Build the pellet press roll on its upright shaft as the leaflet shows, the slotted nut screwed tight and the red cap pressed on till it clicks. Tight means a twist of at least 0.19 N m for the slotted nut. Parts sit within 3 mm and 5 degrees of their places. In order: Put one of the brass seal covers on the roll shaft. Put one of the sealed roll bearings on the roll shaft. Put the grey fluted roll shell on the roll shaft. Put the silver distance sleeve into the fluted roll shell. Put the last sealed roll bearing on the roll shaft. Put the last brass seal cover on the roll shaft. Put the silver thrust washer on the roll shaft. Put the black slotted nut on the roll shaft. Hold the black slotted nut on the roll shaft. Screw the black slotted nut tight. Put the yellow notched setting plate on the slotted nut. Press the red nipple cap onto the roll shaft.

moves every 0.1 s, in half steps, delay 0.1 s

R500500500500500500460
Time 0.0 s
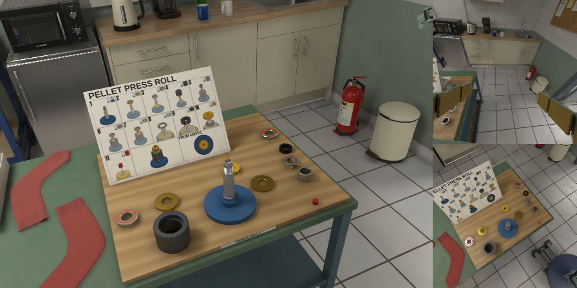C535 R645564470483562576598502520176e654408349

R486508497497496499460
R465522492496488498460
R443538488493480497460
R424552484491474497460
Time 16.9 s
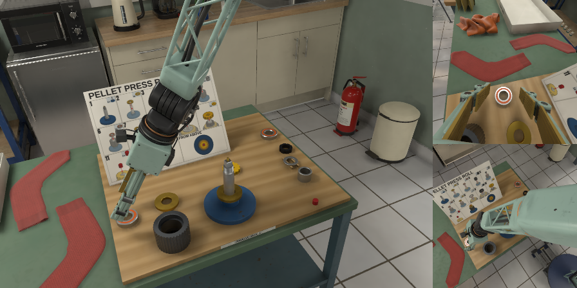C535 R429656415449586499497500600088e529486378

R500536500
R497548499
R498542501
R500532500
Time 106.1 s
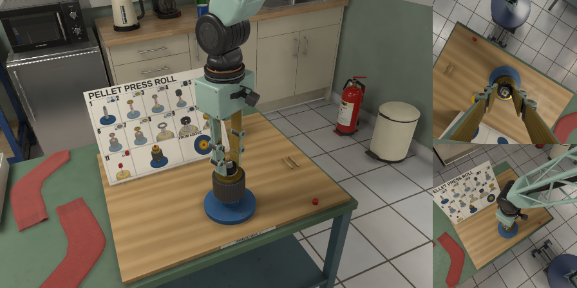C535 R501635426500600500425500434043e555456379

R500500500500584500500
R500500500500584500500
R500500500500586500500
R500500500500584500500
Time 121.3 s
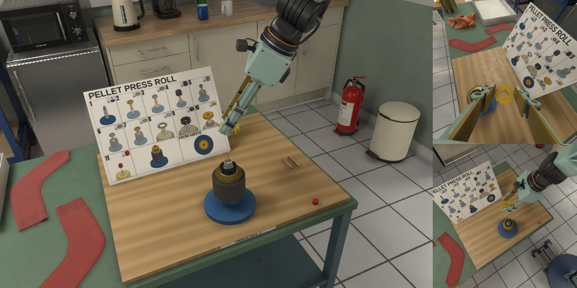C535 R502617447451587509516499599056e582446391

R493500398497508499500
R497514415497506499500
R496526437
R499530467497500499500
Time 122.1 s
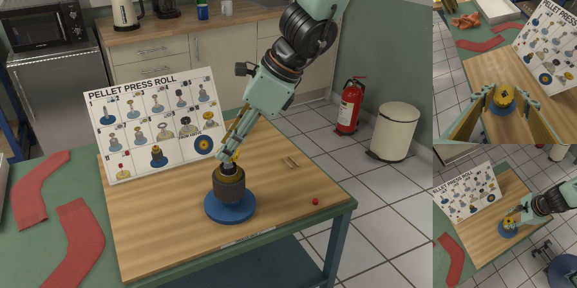C535 R501623426452587511522500598056e575442379

hold
hold
R499510498
R499520498
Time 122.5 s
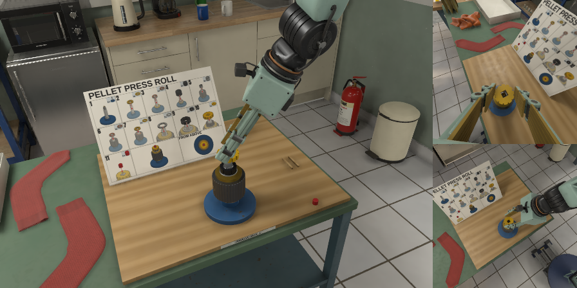C535 R501623426452587511522500598056e575442380

R497526499
R500522500
R502518499
R500518500500500500523
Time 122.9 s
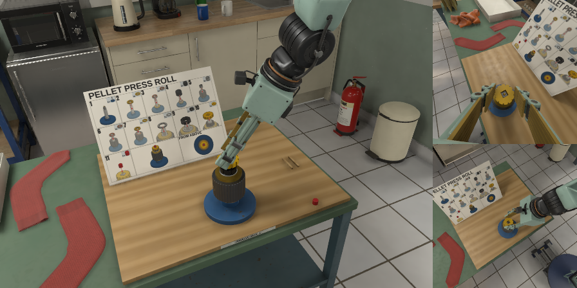C535 R501628426452587511522500598056e572445382

R500512500
hold
hold
R500500500
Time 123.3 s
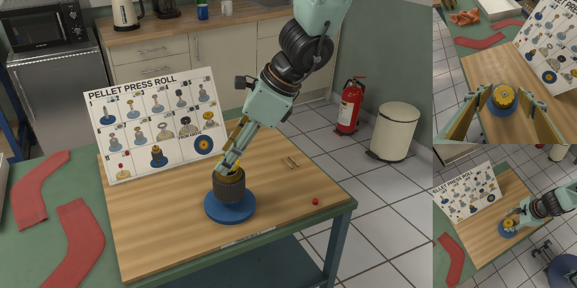C535 R501630426452587511522500598079e571447383

hold
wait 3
R509480499
R523464499500502500463
R558476499499506498500
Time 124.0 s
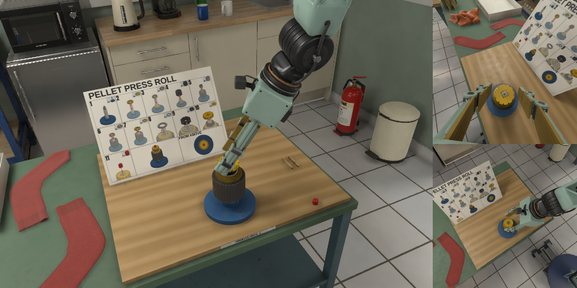C535 R501629426452587511522500598079e572446383

R589510499498510497500
R605534501498512497500
R610542497498514497500
R607546497499514496500
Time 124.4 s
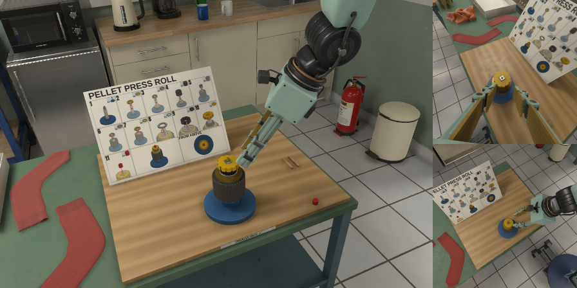C535 R517629425454588513528500596045e579443384

R608546498498514494500
R608546498498512494500
R605548498498512494500
R598554498498512494500
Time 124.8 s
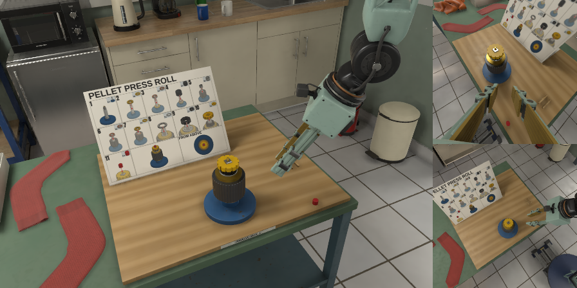C535 R539638425456588517537500593042e586446394

R591556498498510494500
R572558499
R550556499
R524544500
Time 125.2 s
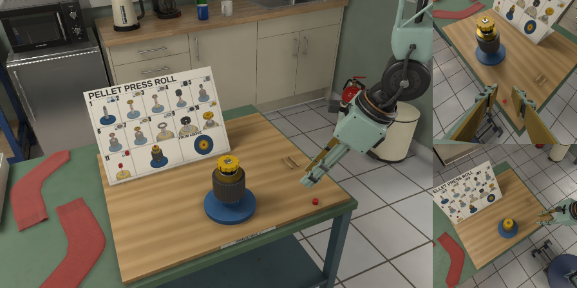C535 R558649424459589519543501590042e593455407

R507532500
R500516500
R500508500
hold
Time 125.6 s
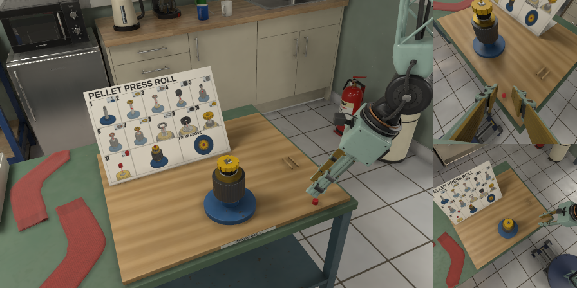C535 R561656424460590519543500590042e593462414

hold
hold
R500500500
R500504500
R500518500
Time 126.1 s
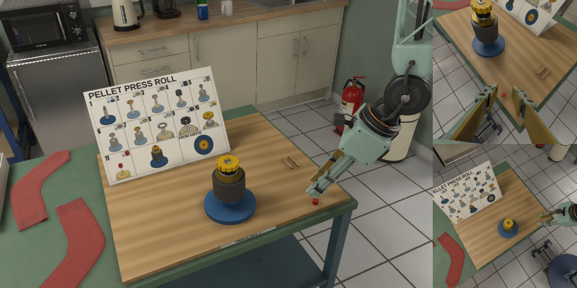C535 R561656424460590519543500590042e592462414

R498534501
R498544501
R499544498
R500534500
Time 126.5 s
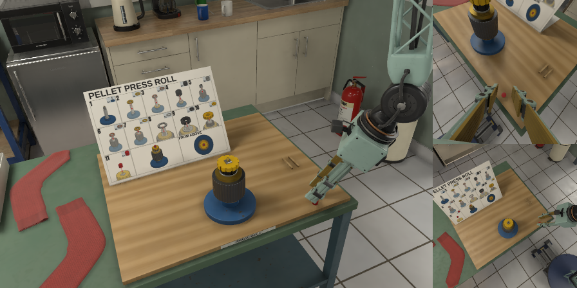C535 R561662425460590519543500590042e590469418

R500522500500502500460
R500510500500502500460
R499504498500500500460
R500502500500500500461
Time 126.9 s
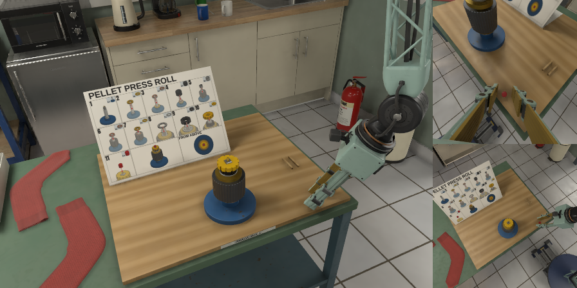C535 R561668425460590519543500590039e588474421

hold
hold
hold
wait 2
R500474500
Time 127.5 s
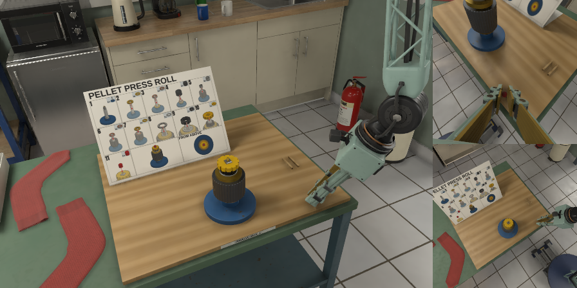C535 R561668425460590519543500590015e588475421

R500444500502498499500
R498412497499494498500
R492396498499490498500
R484388501497488499500
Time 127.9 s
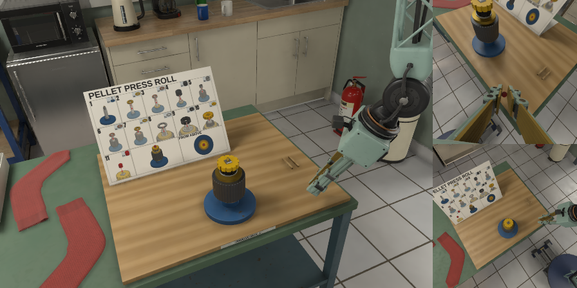C535 R560655424460590519541500591015e591464414

R477386501498486501500
R462390502498486501500
R450396501498486501500
R431412502500486500500
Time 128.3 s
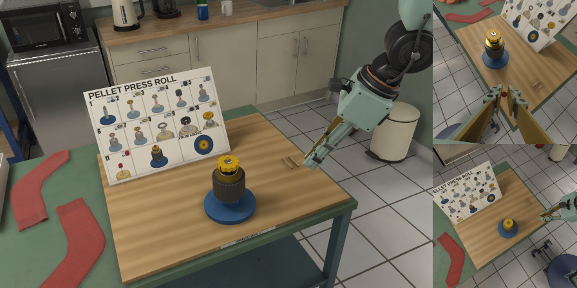C535 R554631424459590515533500594015e599441395

R415430503498486501500
R397450505499486503500
R390470505499486503500
R383486503499488503500
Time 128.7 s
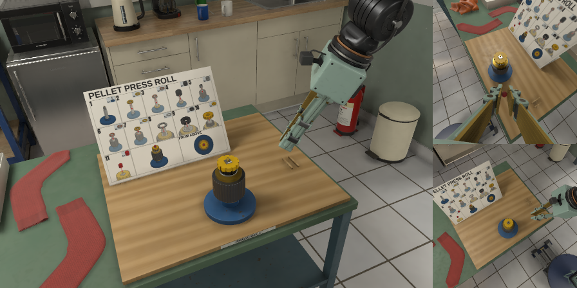C535 R536618425459591510523500597015e596432381

R382494501501488504500
R385498502501488504500
R389500504501488504500
R407510503501490504500
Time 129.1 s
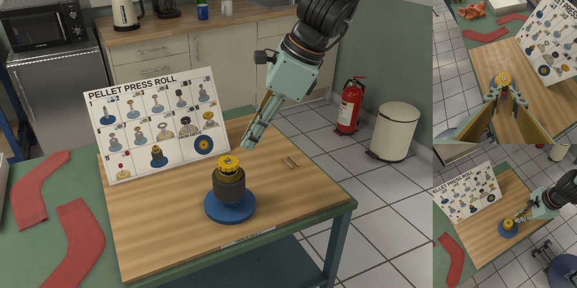C535 R512618425458591506515500599015e584436378

R429518503501494504500
R461522503
R484522501
R498516501
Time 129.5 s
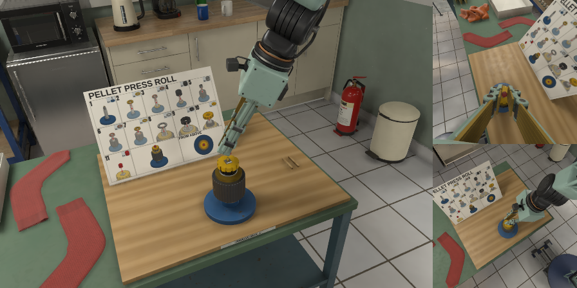C535 R500622426458590505511500599015e575442379

R503510501
hold
hold
R499500498500498500500
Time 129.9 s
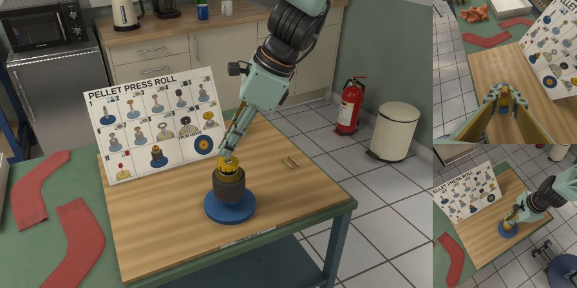C535 R500623426456590505511500599015e574443380

hold
hold
R498502501
R498506501
R498510501
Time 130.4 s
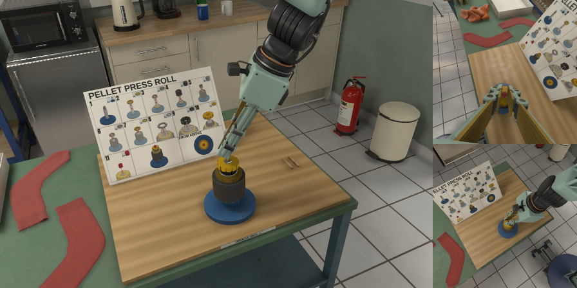C535 R500623426456590504510500599015e574443381

R500510500
R500510500
R500512500
R500514500
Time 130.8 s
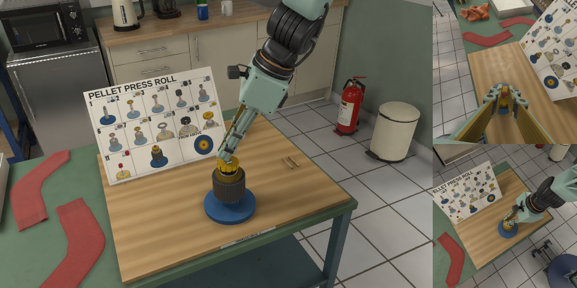C535 R500626426456590504510500599015e573445382

R500514500
R500514500
R498516501
hold
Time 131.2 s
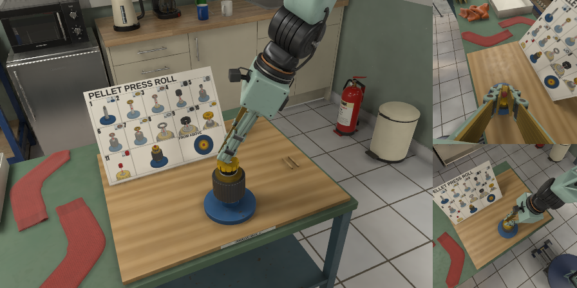C535 R500627426456590505510500599015e572446383

R498512501
R497504499
R498498501
R500494500
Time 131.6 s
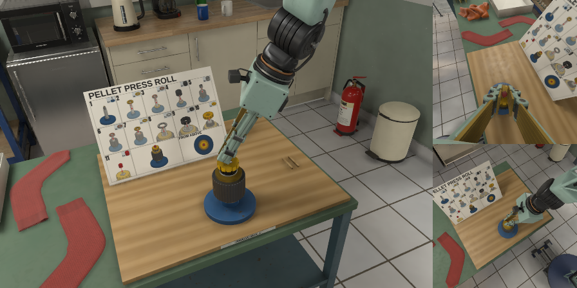C535 R500628426456590504510500599015e572446383

R498492501
hold
hold
hold
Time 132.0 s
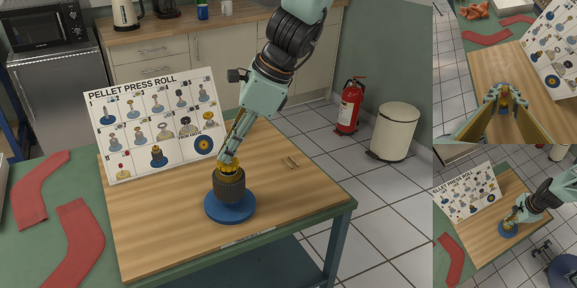C535 R500628426457590504510501599015e572446383

R498492501501500502535
R498492501500500500500
hold
R500494500
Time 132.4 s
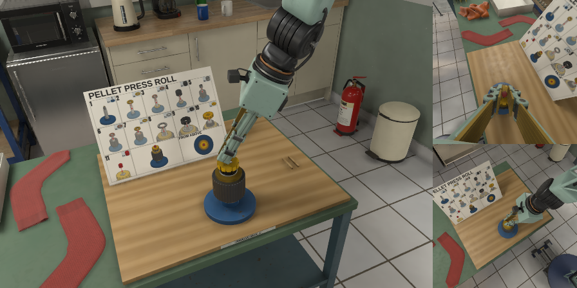C535 R500627426456590505510500599017e572446382

hold
hold
hold
hold
R500488500
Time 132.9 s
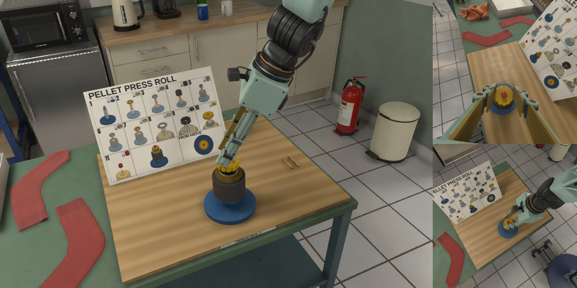C535 R500627426456590505510500599050e572445382

R500468500
R504440499
R509418499
R518406498
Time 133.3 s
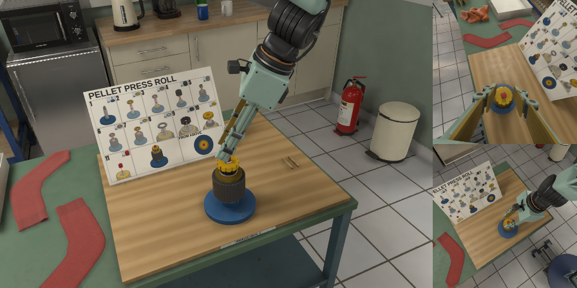C535 R500620426456590505511500599050e575441379

R527404496
R537408497
R541414496
R537426497
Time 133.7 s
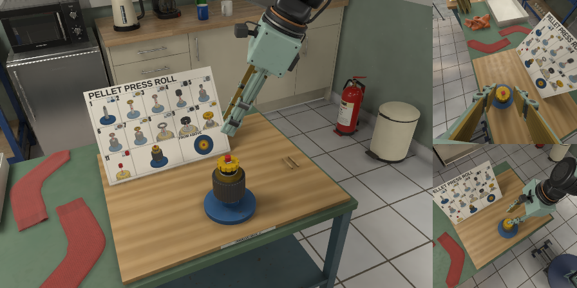C535 R505600425456590506511499599050e587429369

R531440496
R524454496
R518468498
R510482500
